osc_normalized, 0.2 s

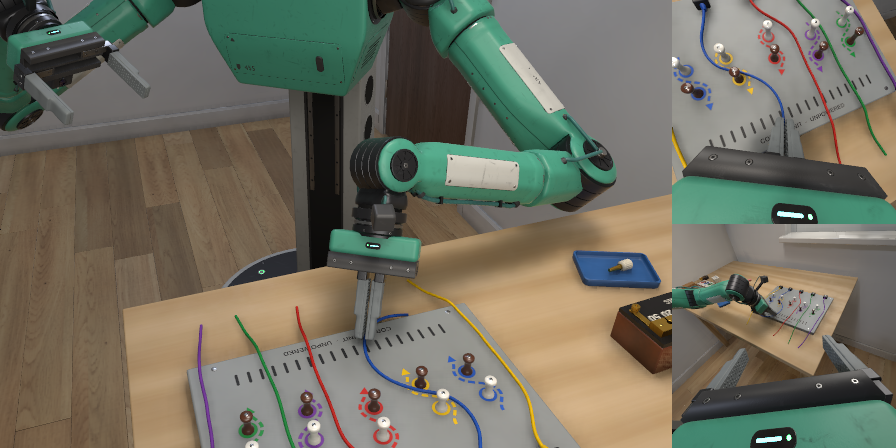R 564 -61 1055, 24 84 -48, 97 -25 4, 110. L 610 312 813, 53 6 -84, 11 -99 0, 3. Camera 1175 477 1350, -79 -29 -54, -34 94 0

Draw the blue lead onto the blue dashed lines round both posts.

[0.000, 0.000, 0.000, 0.000, 0.000, 0.000, -1.00, 0.015, 0.012, 0.025, -0.001, 0.001, 0.007, 0.99]
